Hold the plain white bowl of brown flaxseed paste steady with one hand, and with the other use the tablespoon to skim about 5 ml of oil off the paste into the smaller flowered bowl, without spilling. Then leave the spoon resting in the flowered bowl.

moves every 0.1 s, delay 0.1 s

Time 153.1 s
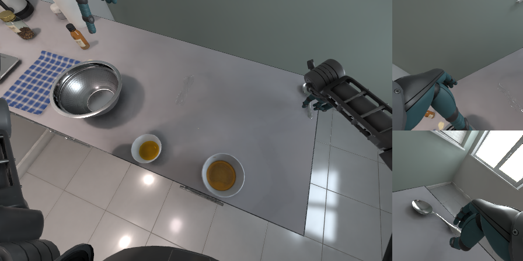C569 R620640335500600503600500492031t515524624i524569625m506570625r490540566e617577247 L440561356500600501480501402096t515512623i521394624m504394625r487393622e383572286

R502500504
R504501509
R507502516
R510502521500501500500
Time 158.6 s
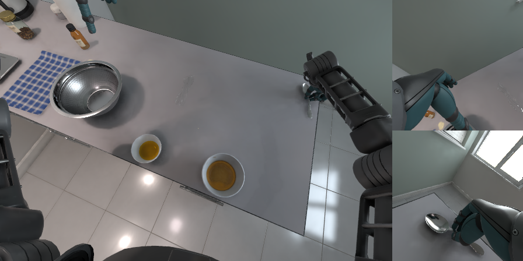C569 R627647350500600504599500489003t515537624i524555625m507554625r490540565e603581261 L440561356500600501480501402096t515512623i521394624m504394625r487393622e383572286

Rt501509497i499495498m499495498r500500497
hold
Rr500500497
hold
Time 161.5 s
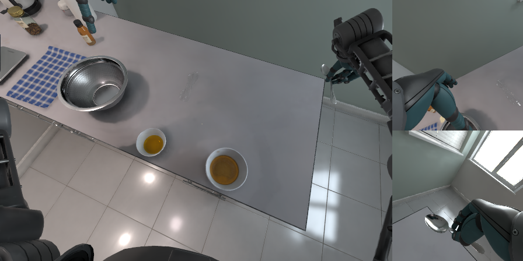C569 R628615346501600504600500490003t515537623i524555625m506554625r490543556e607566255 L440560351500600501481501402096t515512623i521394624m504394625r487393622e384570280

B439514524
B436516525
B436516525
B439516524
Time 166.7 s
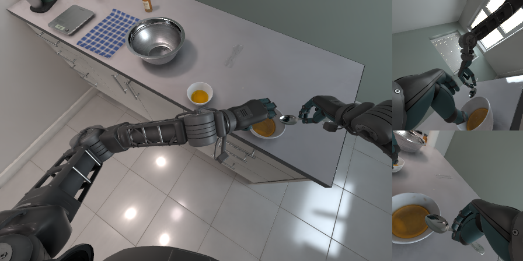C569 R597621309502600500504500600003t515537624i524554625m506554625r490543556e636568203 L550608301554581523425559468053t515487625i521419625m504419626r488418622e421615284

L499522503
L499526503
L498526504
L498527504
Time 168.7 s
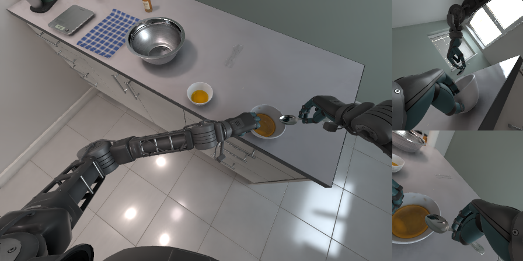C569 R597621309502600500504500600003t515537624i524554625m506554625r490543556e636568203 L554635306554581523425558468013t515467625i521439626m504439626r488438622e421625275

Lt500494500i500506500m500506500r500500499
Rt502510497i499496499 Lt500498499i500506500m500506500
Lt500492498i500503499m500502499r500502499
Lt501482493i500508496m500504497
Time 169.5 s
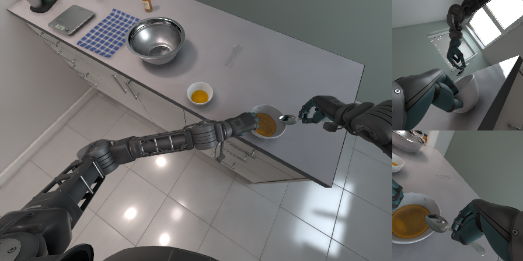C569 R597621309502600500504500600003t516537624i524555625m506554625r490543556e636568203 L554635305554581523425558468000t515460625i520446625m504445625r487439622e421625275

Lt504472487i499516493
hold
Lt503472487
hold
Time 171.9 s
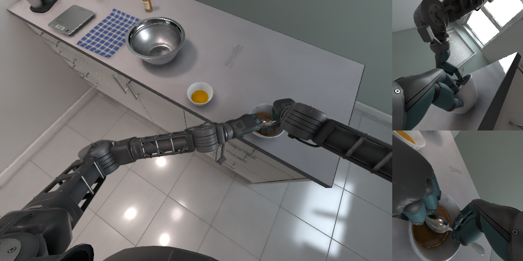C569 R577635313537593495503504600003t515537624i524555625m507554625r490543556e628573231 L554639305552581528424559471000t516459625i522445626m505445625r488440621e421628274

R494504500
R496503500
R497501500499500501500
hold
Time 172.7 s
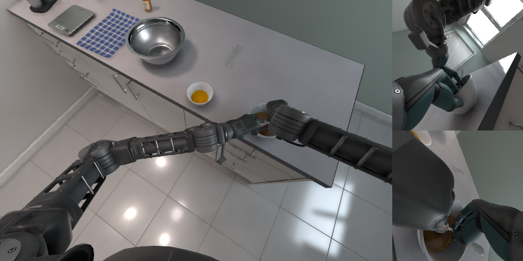C569 R575633312541591494504504600003t515537624i524555625m507554625r490543556e626571235 L555635305552581528424559472000t516459624i521444626m505445625r487440621e422625275

hold
Rt501509497m499494497 Lt497479491i498515494r501503499
Lt497476489i498516492m500508496
Lt498474488i498518492
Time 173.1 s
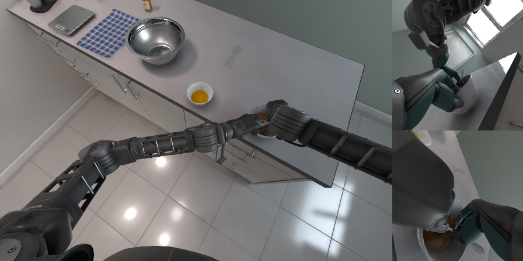C569 R575633312541591495504504600003t515537624i524555625m507554625r490543556e626571235 L555635305552581528424559472000t516460624i522445626m504446625r488441622e422625275

L500501498t496481492i498514494m500506497r500502500
Lt496479491m500506497
L500500498t496474488i493514493m501507496r500503499
Lt496481492i497513494m501506497
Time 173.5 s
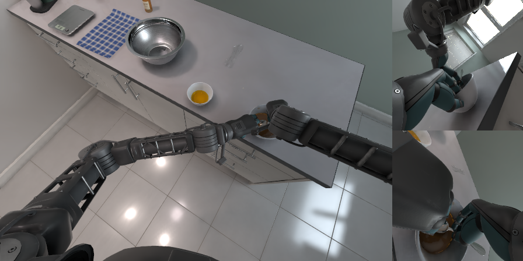C569 R574637313541591495503504600003t515537624i524555625m506554625r490543556e626574236 L554639305552581528424559471000t516460625i523446625m504446625r488441622e421629273

Lr500503499
hold
hold
hold
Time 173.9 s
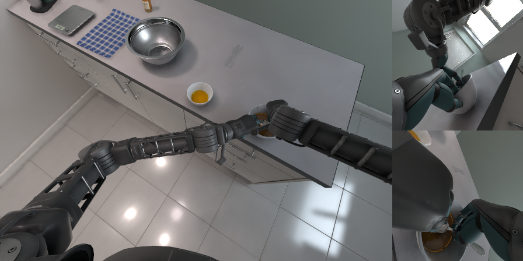C569 R575633312541591495504504600003t515537624i524555625m506554625r490543556e626571235 L555635305552581528424559472000t515460624i521445625m505446625r488441622e421625275

R504495500500500510500
R509490499501500520500
R518488498501500527500
R521489499501500530500
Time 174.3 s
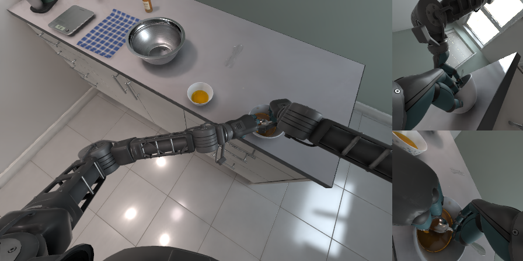C569 R575635313528596495503504600003t515537624i524555625m506554625r490543556e629574230 L554639305552581528424559471000t515460624i521445625m505446625r488441622e421628273

R521488500502500529500
R518488500502500525500
R511492500501500515500
R504496500
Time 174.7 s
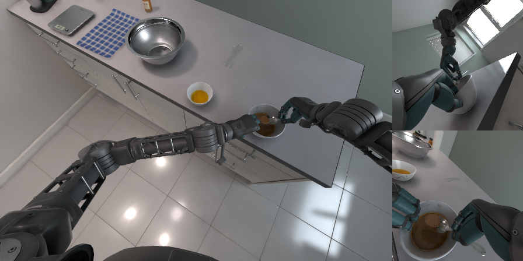C569 R582627312489599496502504600003t515537624i524555625m506554625r490543556e635570211 L554635305552581528424559472000t515460624i521445625m505446625r488442622e421625275

hold
hold
hold
R500500500
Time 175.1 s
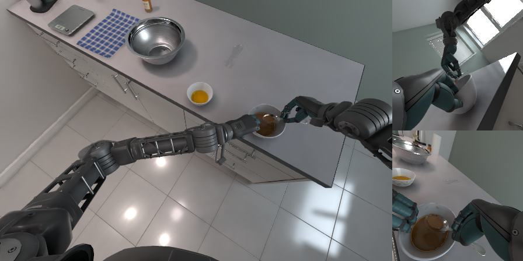C569 R583626312484599497502504600003t515537624i524555625m506554625r490543556e635569209 L554635305552581528424559472000t515460624i521445625m505446625r488442622e421625275

hold
hold
hold
hold
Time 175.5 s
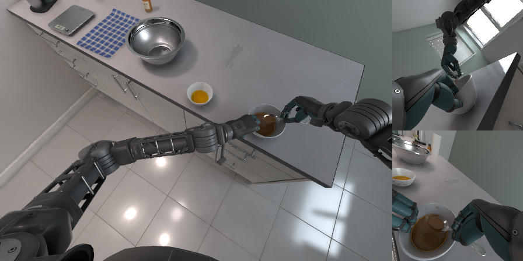C569 R583626312484599497502504600003t515537624i524555625m506554625r490543556e635569209 L554635305552581528424559472000t515460624i521445625m505446625r488442622e421625275

hold
hold
R499498503
R497496507 Lt498482493i499514494m500506497r500503499
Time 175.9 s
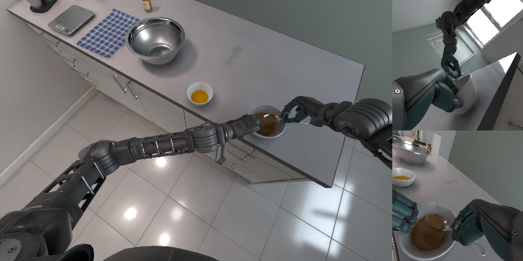C569 R583626312484599497502504600003t515537624i524555625m506554625r490543556e635569209 L554635305552581528424559472000t515460624i521445625m505446625r488442622e421625275

R492494513
R487494518501500500500
R477494524
R470495527501500500500e488498537
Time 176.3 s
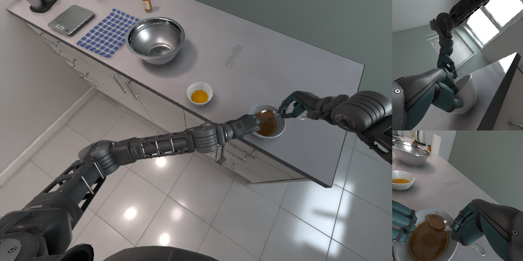C569 R580624317484599497502503600003t515537624i524555625m506554625r490543556e634570215 L554635305552581528424559472000t515460624i522445625m504446625r488442622e421625275

R461496529501500500500t500509497m499495497
R457499528502500500500
R453502526
R452504524
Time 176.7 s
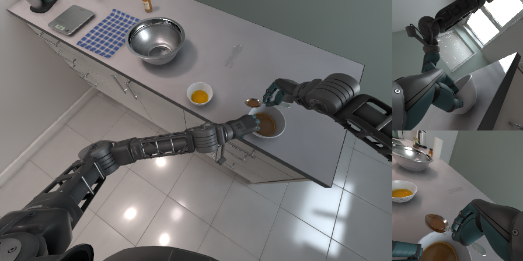C569 R565623329484599499501502600003t515537624i524555625m506554624r490543556e628570231 L555636305552581528424559472000t515460624i522445625m504446625r488442622e421625275

R451506523501500500500
R451508521502500500500
R451509519
R452509518501500499500
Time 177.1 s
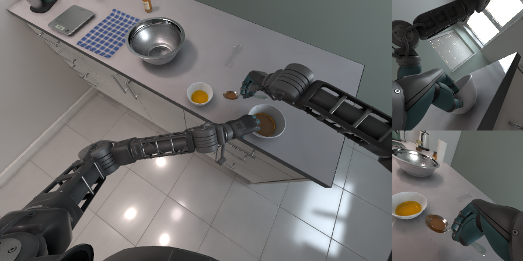C569 R545625338484599500501500600003t515537624i524555625m506554624r490543556e617572248 L555636305552581528424559472000t515460624i522445625m504446625r488442622e421625275

R456509516501500497500
R463508513501500494500
R471507510501500491500 Li498515494r501504499
R479506507501499487500
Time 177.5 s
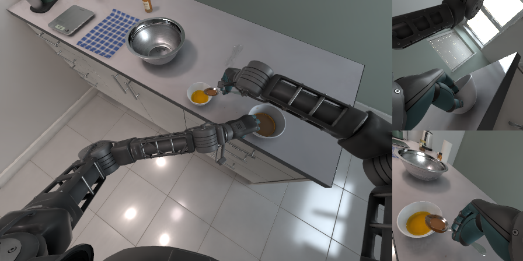C569 R527629345489599501501499600003t515537624i524555625m506554624r490543556e603574260 L554636305552581528424559472000t515460624i522445625m504446625r488442622e422625275

R486504503500500484500
R490502501499500482500i499495498m500496499
R491498500499500481500
R491496500499500480500
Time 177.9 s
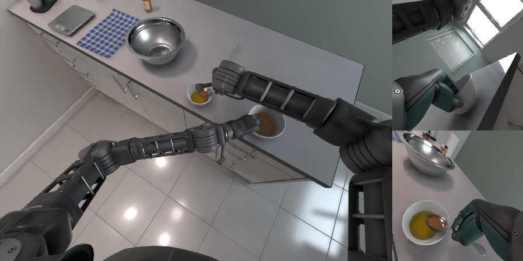C569 R521631347510599501501499600003t515537624i524555625m506554625r490543556e590571268 L555636305552581528424559472000t515460624i521445625m504446625r488442622e421625275

R490494500500500480500
R490494500500500481500t500508498m500494497
R491494500499500481500
R491495500499500481500
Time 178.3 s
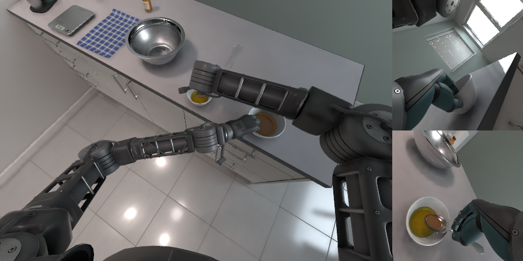C569 R519628347538593500501499600003t515537624i524554625m506554625r490543556e577567273 L554636305552581528424559472000t515460624i521445625m504446625r488443622e421625275

R492495500499500484500
R493495500499500487500
R496497500500500490500
R497498500500500493500e488502501
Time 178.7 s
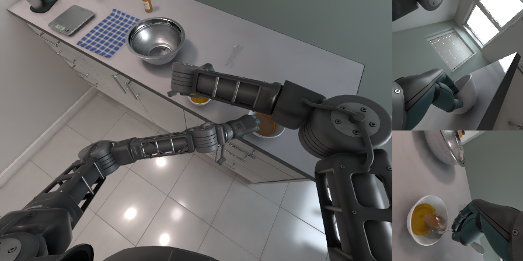C569 R515629347558581499500501600003t515536624i524554625m506554625r490543556e563567276 L554639305552581528424559471000t515460624i521445626m504446625r488443622e421629273

hold
R499500500
Rt501510497i499497499m499495498
Lm500505498r500504498
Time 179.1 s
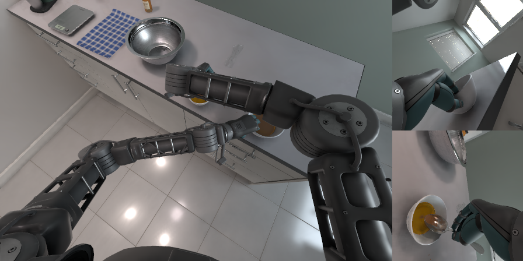C569 R516625347563577499501501600003t515536624i524554625m506554625r490543556e561564276 L554635305552581528424559472000t515460625i521445626m504446625r488443622e421625275

hold
hold
hold
hold
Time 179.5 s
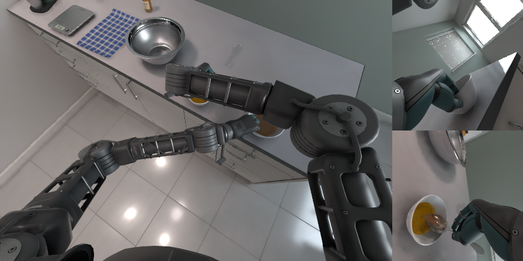C569 R516625347563577499501501600003t515537624i523555625m506554625r490543556e561564276 L554635305552581528424559472000t515460625i521445626m504446625r488443621e421625275

hold
hold
hold
hold
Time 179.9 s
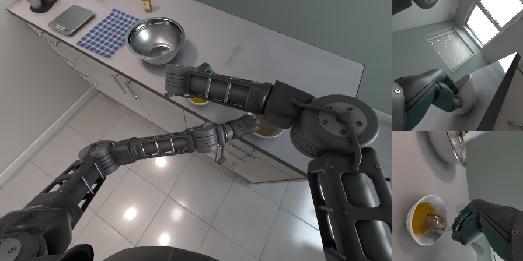C569 R516625347563577499501501600003t515537624i523555625m506554625r490543556e561564276 L554635305552581528424559472000t515460625i521445626m504446625r488443621e421625275

hold
hold
R502499500500500503500
R504498500500500506500
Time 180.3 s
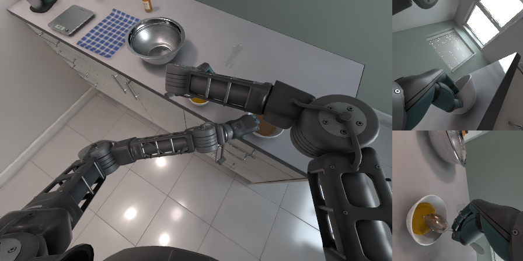C569 R516625347563577499501501600003t515537624i523555625m506554625r490543556e561564276 L554635305552581528424559472000t515460625i521445626m504446625r488443621e421625275

R508497500501500511500
R511497499501499515500
R513496499501500518500
R514496499500500520500
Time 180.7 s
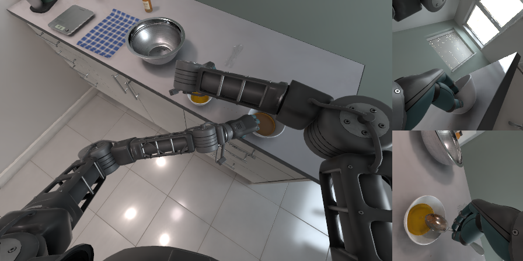C569 R517628347551586501499500600003t515537624i523555625m506554625r490543556e570567275 L554639305552581528424559471000t515460625i521445626m504446625r488443621e421629274

R513496500500500520500
R515497499501500520500
R519498496501500518500
R526498492500500515500
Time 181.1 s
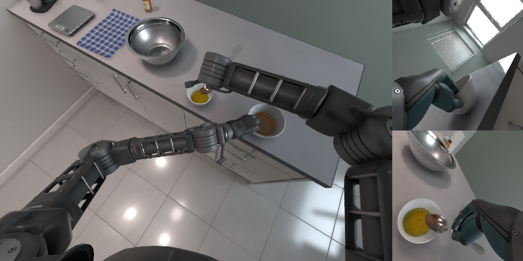C569 R523623347525597501501499600003t515537624i523555625m506554625r490543556e586566270 L554635305552581528424559472000t515460625i521445626m504446625r488443621e421625275

R535498486500500511500
R544498481500500508500 Li499515493r500502499
R550499478500500506500
R552499476500500505500
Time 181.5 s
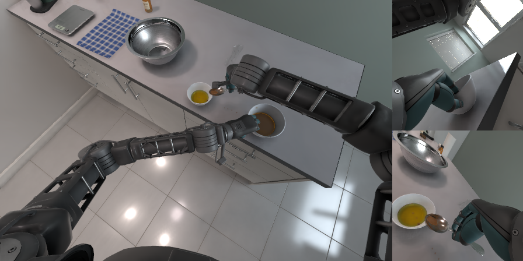C569 R535626342508600501499499600003t515537624i523555625m506554625r490543556e604571260 L554639305552581528424559471000t515460625i521445626m504446625r488443621e421629273

R552499475500500505500
R553499475500500505500 Lt498482493i498516493
R553499475500500504500
R553499476500500504500
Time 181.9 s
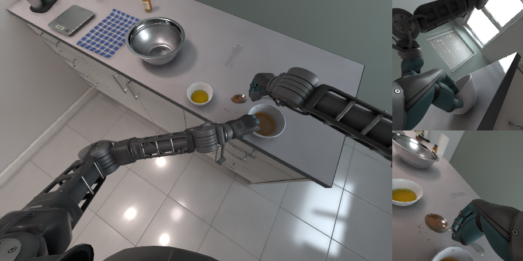C569 R558622332501600502501498600003t515537624i523555625m506554625r490543556e622568241 L554635305552581528424559472000t515460625i521445625m504446625r488443621e421625275

R552499476500500505500 Li499515493
R551500476499500505500
R545503476499500503500
R535506477
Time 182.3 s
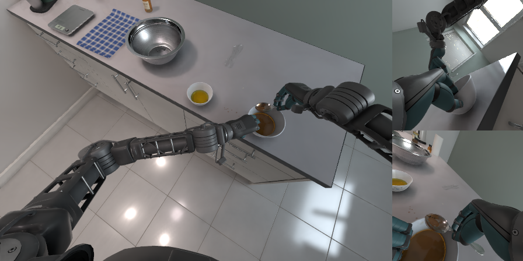C569 R579622321494600502501498600003t515537624i523555625m506554625r490543556e633569219 L555635305552581527424559472000t515460624i519445625m504446625r488443621e421625275

R516512481500500497500
R498516485500500492500
R486515491499500487500
R481511496499500483500
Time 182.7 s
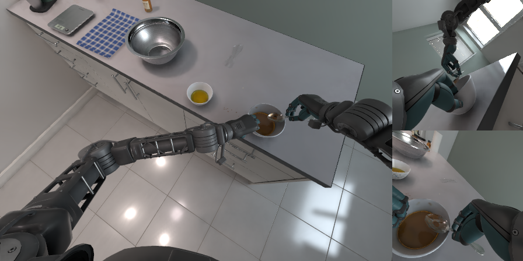C569 R588626313498600502501498600003t515537624i523555625m506554625r490543556e635569209 L554635305552581528424559472000t515460624i519445625m504446625r488443621e421625275

R481507500499500481500
R482507500499500481500
R483509500499500483500t505508497m500494496 Lt500479491i501516493
R484511499499500485500t508508498 Lt500476490i501517492m501506497
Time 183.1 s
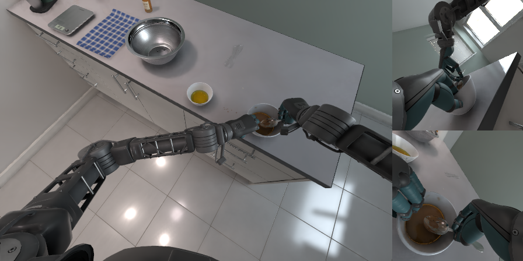C569 R582629312524597501500499600002t509537623i523554625m506555626r490543556e632571220 L554635305552581528424558472000t514460625i519446625m504446625r488443621e421625275

R488510499499501488500 Lt500479491m501505497
R490506500499500492500 Lt498477490i496519491
R493504500 Lt497473488i493520490r500504499
R495503500500500499500
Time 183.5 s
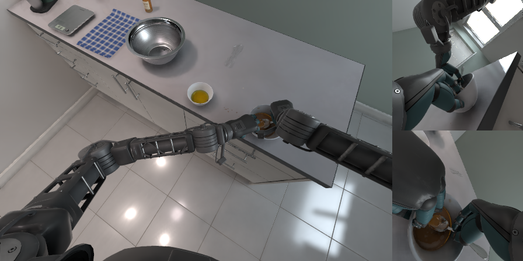C569 R576636313540592500499500600002t515536624i524555625m506553624r490543556e628576231 L554639305551581528424558471000t517462625i527448625m505447624r488442622e421629273

R496502500501500501500t501509497i499496498m500496498 Lt497475489i495517491m500504498
Lt498481493i498514494m499503499
R499500500500500501500 Li500513494
Lt501481493i502512495m500504498
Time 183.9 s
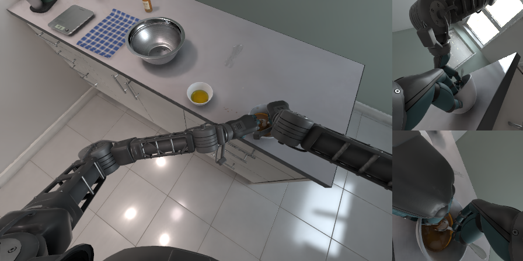C569 R575633312540592500500499600002t515537624i523555625m507553624r490543556e627573231 L555636304552581527424559472000t513460624i518446625m505446625r487443622e422625275

Li501513494
hold
hold
hold
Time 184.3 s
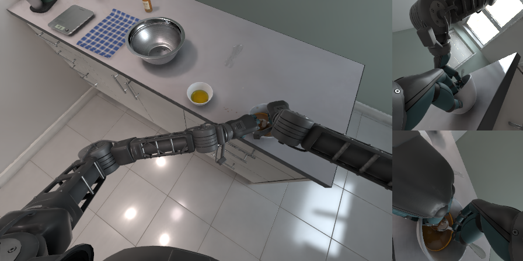C569 R575633312540592500500500600002t515537624i523555625m507553624r490543556e627573231 L555635305552581528424559472000t514460625i519446625m505446625r487443622e421625275

hold
R504495500500500510500
R509490500500500520500
R517488499501500528500
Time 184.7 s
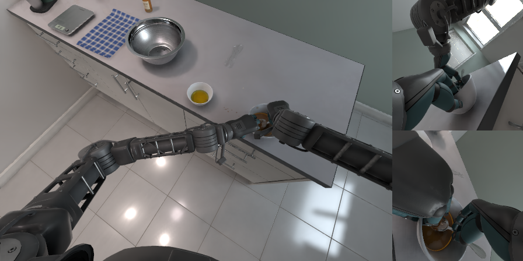C569 R575633312535594500500500600002t515537624i523555625m507553624r490543556e628573229 L554636305552581528424558472000t514460625i519446625m505446625r487443622e422625275

R521489499502500531500
R521488499502500530500
R518487500501500525500
R511491500501500515500
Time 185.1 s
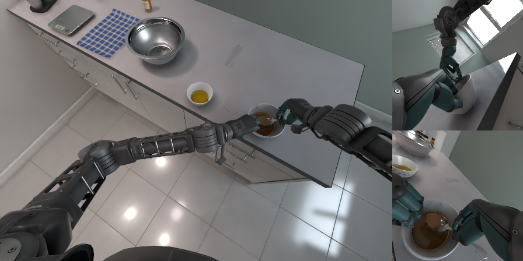C569 R581628312495600501500499600002t515537624i523555625m507553624r490543556e635571211 L554635305552581528424559472000t514460625i519445625m505446625r487443622e421625275

R504496500501501506500
hold
hold
Rt500509497m499497499 Lt502482493i501514494
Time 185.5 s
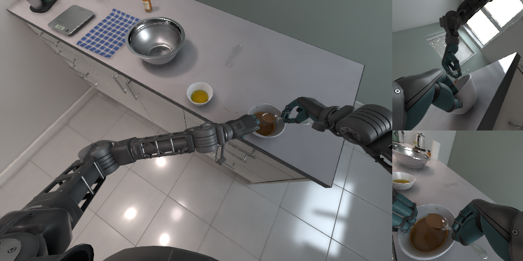C569 R584626312481598503501498600002t515537624i523555625m507553624r490543556e636570206 L554635305552581528424559472000t514460625i519445625m505446625r487443622e421625275

hold
hold
hold
hold
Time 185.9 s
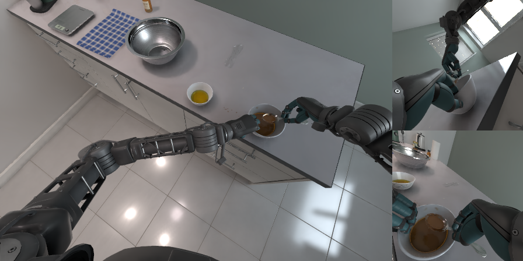C569 R584626312482598502502498600002t514537624i523555625m506554625r490543556e636570206 L554635305552581528424559472000t515460625i521445625m505446625r487443622e421625275

hold
hold
hold
hold
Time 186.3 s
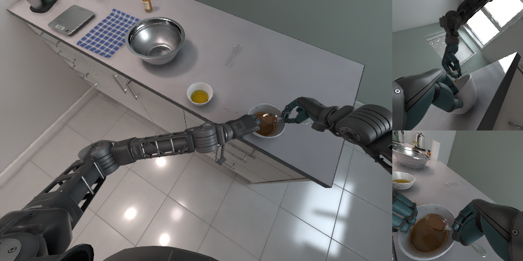C569 R584626312482598502502498600002t514537624i523555625m506554625r490543556e636570206 L554635305552581528424559472000t515460625i521445625m505446625r487443622e421625275

hold
hold
hold
hold
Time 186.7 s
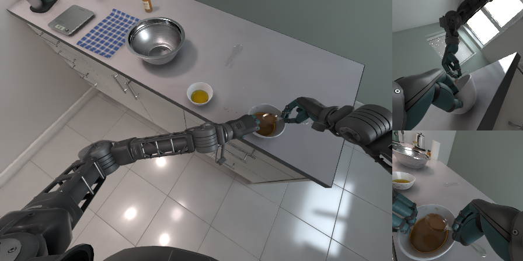C569 R584626312482598502502498600002t514537624i523555625m506554625r490543556e636570206 L554635305552581528424559472000t515460625i521445625m505446625r487443622e421625275

hold
hold
hold
hold
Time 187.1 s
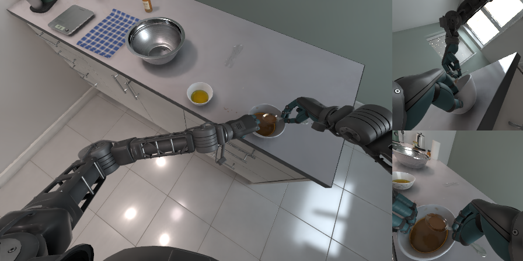C569 R584626312482598502502498600002t514537624i523555625m506554625r490543556e636570206 L554635305552581528424559472000t515460625i521445625m505446625r487443622e421625275

hold
hold
Rt502509497m500496498
hold
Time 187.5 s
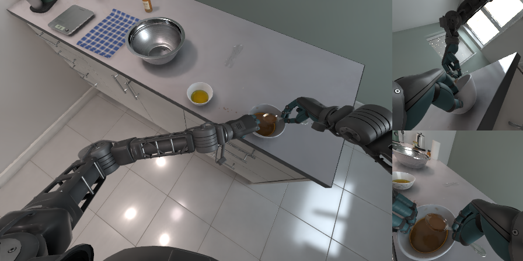C569 R584626312482598502502498600002t514537624i523555625m506554625r490543556e636570206 L554635305552581528424559472000t515460625i521445625m505446625r487443622e421625275

R500500501
R499498504
R496496509
R491494515500499500500e497497518
